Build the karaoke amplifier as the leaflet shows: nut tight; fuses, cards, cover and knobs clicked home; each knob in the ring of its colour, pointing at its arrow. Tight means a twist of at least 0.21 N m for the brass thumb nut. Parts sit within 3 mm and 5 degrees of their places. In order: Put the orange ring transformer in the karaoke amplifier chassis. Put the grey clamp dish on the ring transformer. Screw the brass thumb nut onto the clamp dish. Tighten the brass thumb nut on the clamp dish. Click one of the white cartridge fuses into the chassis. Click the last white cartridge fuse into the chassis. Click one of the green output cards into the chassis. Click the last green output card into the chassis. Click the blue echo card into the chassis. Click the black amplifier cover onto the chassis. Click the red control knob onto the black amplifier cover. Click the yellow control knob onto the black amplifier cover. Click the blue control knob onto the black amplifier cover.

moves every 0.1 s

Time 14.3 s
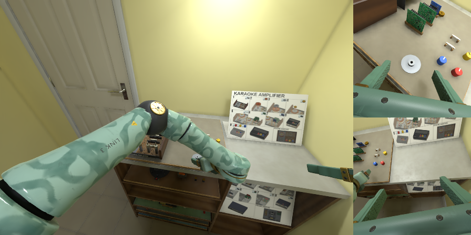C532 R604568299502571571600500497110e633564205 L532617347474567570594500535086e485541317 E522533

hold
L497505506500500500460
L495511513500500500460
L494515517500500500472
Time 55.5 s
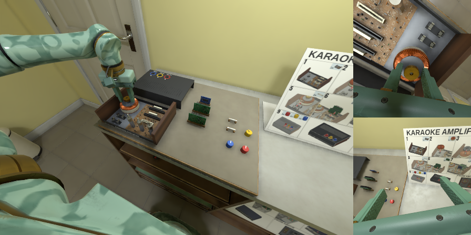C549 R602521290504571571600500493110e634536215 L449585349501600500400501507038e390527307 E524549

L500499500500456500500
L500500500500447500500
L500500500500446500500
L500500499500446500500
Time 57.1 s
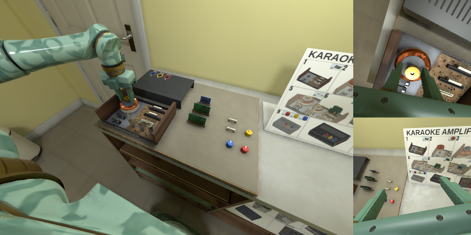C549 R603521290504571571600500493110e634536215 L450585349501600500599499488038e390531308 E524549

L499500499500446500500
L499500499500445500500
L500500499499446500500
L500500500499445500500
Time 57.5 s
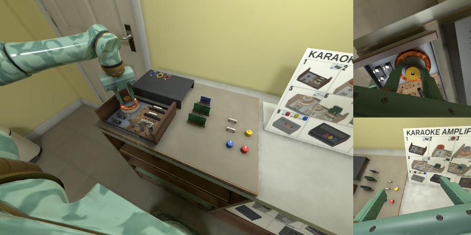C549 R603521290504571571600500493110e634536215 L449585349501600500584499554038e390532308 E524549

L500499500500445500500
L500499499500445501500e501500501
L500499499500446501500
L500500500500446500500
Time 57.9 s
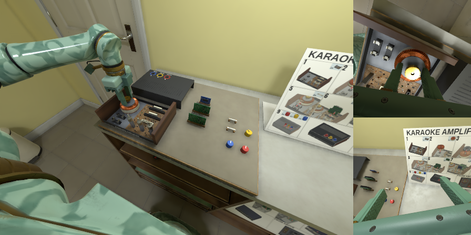C549 R602521290504571571600500493110e634536215 L449585349500600500512500599038e390533308 E524549

L500500500500445500500
L500500500500445500500
L500500499500450500500
L500500499500470500500
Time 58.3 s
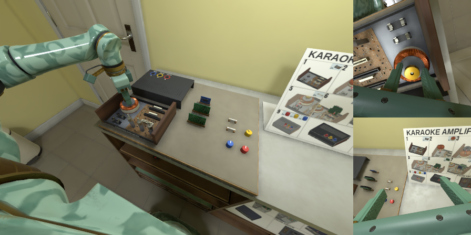C549 R602521290504571571600500493110e634536215 L449585349500600500446500584038e390535308 E524549

L500499500500489500500
hold
hold
L500500499500500500486
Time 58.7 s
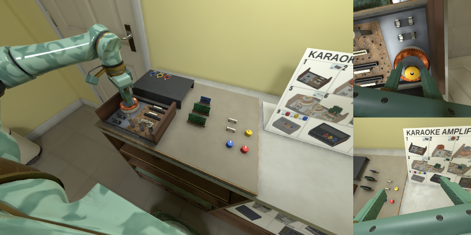C549 R603521290504571571600500493110e634536215 L449585349500600500432500573038e390535308 E524549

hold
hold
hold
L499500499500505500500
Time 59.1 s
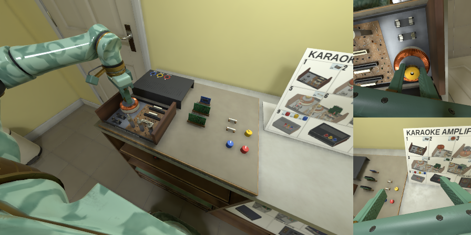C549 R603521290504571571600500493110e634536215 L450585349500600500432500573028e390535308 E524549

L499500499500524500500e499495499
L499500499500544500500
L500500499500553500500
L500500499500555500500
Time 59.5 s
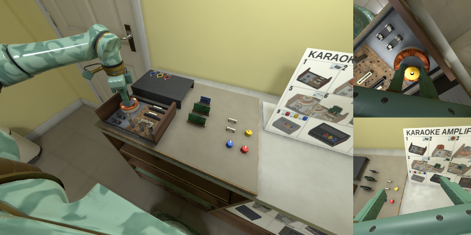C549 R603521290504571571600500493110e634536215 L450585349500600500486500599028e390534308 E524549

L500500499500555500500
L499500499500555500500
L499500499500555500500
L499500499500554500500
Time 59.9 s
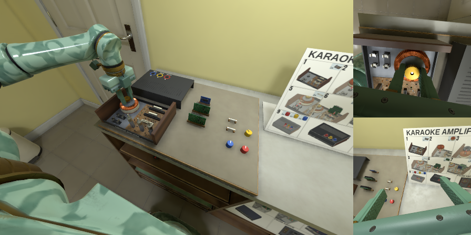C549 R602521290504571571600500493110e634536215 L449585349500600500561500579028e390533308 E524549

L499500499500554500500e499495499
L499500499500555500500
L499500499500555500500
L499500499500554500500
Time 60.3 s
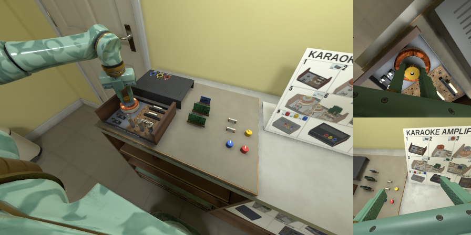C549 R602521290504571571600500493110e634536215 L449585349500600500599500512028e390532308 E524549

L499500499500555500500
L499500499500554500500
L499500499500554500500
L499500499500554500500e500495500
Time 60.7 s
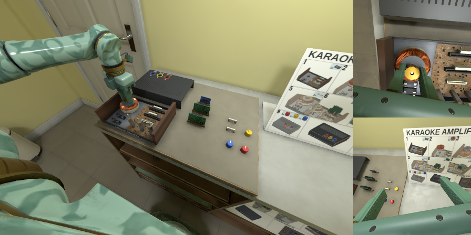C549 R602521290504571571600500493110e634536215 L449585349500600500584500446028e390531308 E524549

L499500499500554500500
L499500499500555500500
L499500499500554500500
L499500499500555500500
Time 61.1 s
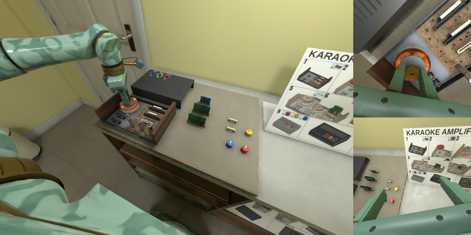C549 R602521290504571571600500493110e633535215 L449585349501600501512500401028e390529307 E524549

L499500499500555500500
L499500499500554500500
L499500499500555500500e500495500
L499500499500555500500
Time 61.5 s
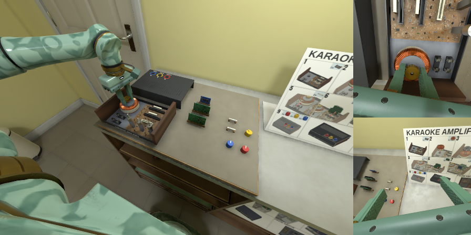C549 R602521290504571571600500493110e634535215 L449585349501600500437501422028e390528307 E524549

L499500499500554500500
L499500499500554500500
L499500499500555500500
L499500499500550500500
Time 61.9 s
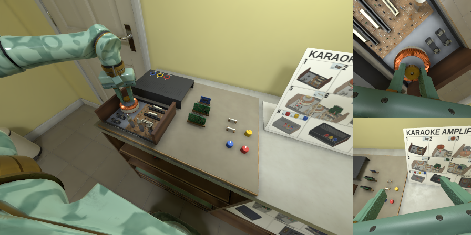C549 R602521290504571571600500493110e633535215 L449585349501600500401501489028e390527307 E524549

L499500499500531500500
hold
hold
L500499499500500500500
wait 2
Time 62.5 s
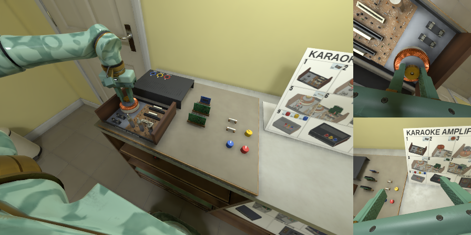C549 R602521290504571571600500493110e634535215 L450585349501600500400501507028e390527307 E524549

hold
hold
L500499499500500500500
hold
hold
hold
L500499499500500500510
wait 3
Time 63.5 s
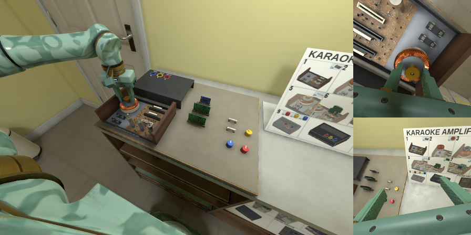C549 R602521290504571571600500493110e634535215 L450585349501600500400501507038e390527308 E524549

L500500500500493500500
L499500500500473500500
L499500500500455500500
L499500499500447500500
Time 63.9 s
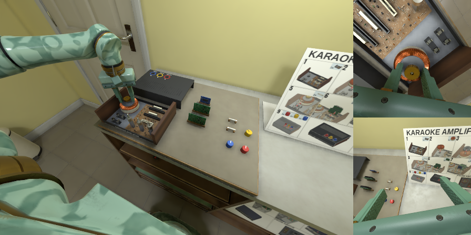C549 R602521290504571571600500493110e634535215 L449585349501600500404501473038e390528308 E524549

L500500499500446500500
L500500499500445500500
L500500500500446500500
L500500500500445500500
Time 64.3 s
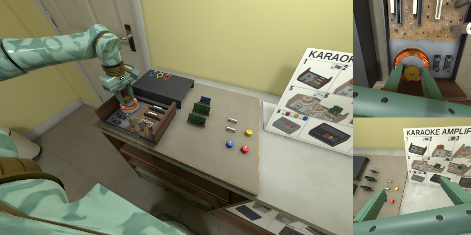C549 R602521290504571571600500493110e634535215 L449585349501600500451500413038e390530308 E524549

L500499500500445500500e501499501
L499499499500445500500
L500499499500445500500
L500500499500446500500
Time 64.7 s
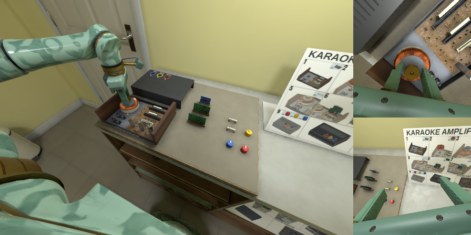C549 R602521290504571571600500493110e634536215 L449585349501600500528500404038e390530308 E524549

L500500500500446500500
L500500500500445500500
L500500500500445500500
L500499500500446500500
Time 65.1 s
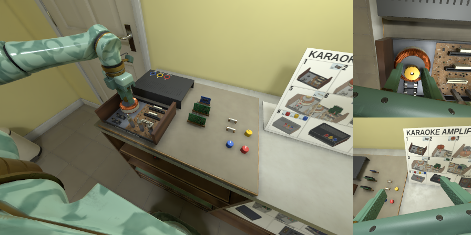C549 R602521290504571571600500493110e634535215 L450585349501600500588499452038e390532308 E524549

L499499499500446500500e500499500
L499500499500445500500
L500499499500446500500
L500500499499445500500
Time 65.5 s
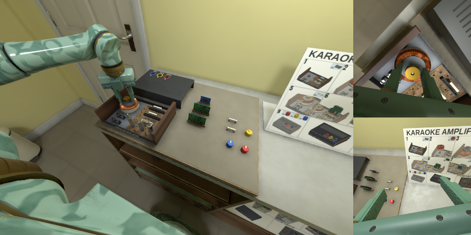C549 R602521290504571571600500493110e634535215 L449585349501600500596499529038e389532307 E524549

L500500500499446500500
L500500500500446501500
L500499500500446501500
L500499499500445500500
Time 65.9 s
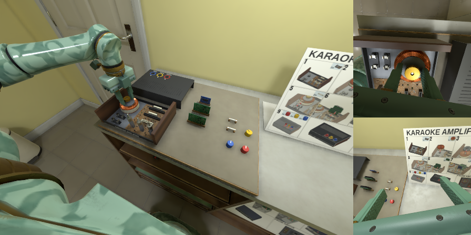C549 R602521290504571571600500493110e634535215 L449585349500600500547500588038e390534308 E524549

L500500499500446500500e500500500
L500500499500446500500
L500499500500445500500
L500500500500445500500
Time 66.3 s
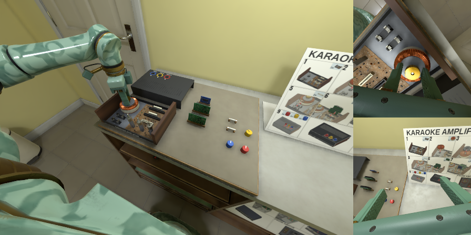C549 R602521290504571571600500493110e634535215 L449585349501600500471500596038e390534308 E524549

L499500500500452500500
L500500499500471500500
L500499499
hold
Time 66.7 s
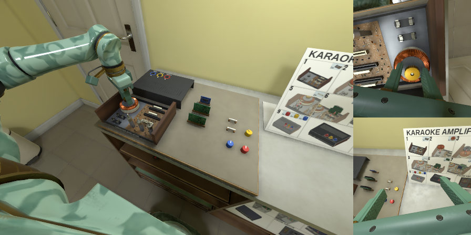C549 R602521290504571571600500493110e634535215 L449585349500600500432500573038e390535308 E524549

hold
L500500500500500500484
hold
hold
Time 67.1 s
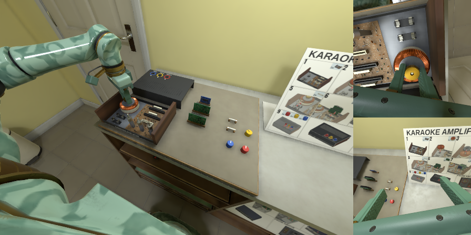C549 R602521290504571571600500493110e634535215 L449585349500600501432500573027e390535308 E524549

hold
L500499499500507500494
L500499499500527500500
L500500499500545500500
